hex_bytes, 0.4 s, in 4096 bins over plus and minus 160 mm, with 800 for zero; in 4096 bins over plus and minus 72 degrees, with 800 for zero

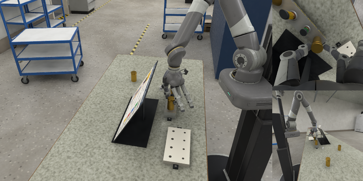R 182 737 1075, 0 100 0, 53 0 -85, 39, tips 0 -33 176, 30 125 157, 0 29 178, -30 124 158. Base. Camera 854, -1 54 84, 100 2 0

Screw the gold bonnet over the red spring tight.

800800800800800800DF98008867DE8007A584E8007217C58007BB837800800800
